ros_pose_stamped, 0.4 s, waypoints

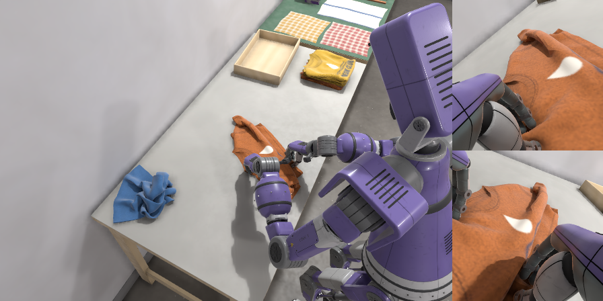R 426 -45 17, 2 14 -99, 100 -10 1, 16, tips 16 32 125, 21 62 126, 4 62 125, -12 63 122. L 475 101 17, -1 -13 -99, -99 14 0, 17, tips 15 -30 124, 21 -62 126, 4 -62 125, -12 -62 122. Base. Camera -52 651 1091, 50 -37 -78, -60 -80 0
right_pose: {position: {x: 0.4257, y: -0.0451, z: 0.0167}, orientation: {x: -0.739, y: -0.670, z: -0.055, w: 0.042}}
right_gripper: {position: 0.0155}
right_thumb: {thumb_x: 0.0155, thumb_y: 0.0316, thumb_z: 0.1250}
right_index: {index_x: 0.0209, index_y: 0.0620, index_z: 0.1257}
right_middle: {middle_x: 0.0042, middle_y: 0.0623, middle_z: 0.1248}
right_ring: {ring_x: -0.0124, ring_y: 0.0634, ring_z: 0.1218}
left_pose: {position: {x: 0.4746, y: 0.1012, z: 0.0165}, orientation: {x: 0.655, y: -0.752, z: 0.046, w: 0.050}}
left_gripper: {position: 0.0168}
left_thumb: {thumb_x: 0.0154, thumb_y: -0.0302, thumb_z: 0.1245}
left_index: {index_x: 0.0211, index_y: -0.0620, index_z: 0.1256}
left_middle: {middle_x: 0.0041, middle_y: -0.0619, middle_z: 0.1246}
left_ring: {ring_x: -0.0124, ring_y: -0.0616, ring_z: 0.1215}
base: {forward: 0.0000, left: 0.0000, turn_left: 0.000}

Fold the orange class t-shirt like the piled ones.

right_pose: {position: {x: 0.4247, y: -0.0455, z: 0.0130}, orientation: {x: -0.739, y: -0.670, z: -0.052, w: 0.045}}
right_gripper: {position: 0.0000}
right_thumb: {thumb_x: 0.0145, thumb_y: 0.0417, thumb_z: 0.1242}
right_index: {index_x: 0.0209, index_y: 0.0512, index_z: 0.1248}
right_middle: {middle_x: 0.0043, middle_y: 0.0550, middle_z: 0.1248}
right_ring: {ring_x: -0.0125, ring_y: 0.0538, ring_z: 0.1219}
left_pose: {position: {x: 0.4735, y: 0.1017, z: 0.0129}, orientation: {x: 0.655, y: -0.752, z: 0.042, w: 0.052}}
left_gripper: {position: 0.0025}
left_thumb: {thumb_x: 0.0155, thumb_y: -0.0374, thumb_z: 0.1246}
left_index: {index_x: 0.0211, index_y: -0.0526, index_z: 0.1258}
left_middle: {middle_x: 0.0042, middle_y: -0.0548, middle_z: 0.1259}
left_ring: {ring_x: -0.0125, ring_y: -0.0535, ring_z: 0.1216}
base: {forward: -0.0001, left: 0.0000, turn_left: 0.000}
